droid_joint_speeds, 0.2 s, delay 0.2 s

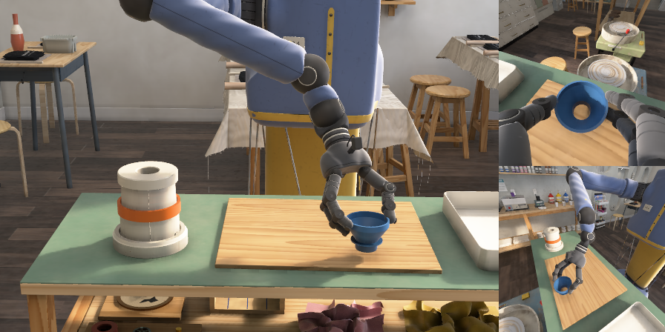R joints 102 17 -114 105 -40 -33 -125, 866 157 91, 63 35 -69, 44 -90 -6, 79, tips 0 -53 176, 15 50 178, -15 46 178. Torso joints 655. Camera 2259 97 664, -94 -12 -32, -13 99 1

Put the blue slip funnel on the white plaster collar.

[0.23, 0.32, -0.04, 0.27, -0.18, 0.02, 0.21, 0.58, 0.000, 0.000, 0.000, 0.000, 0.000, 0.000, 0.000, 0.000, 0.000, 0.003]
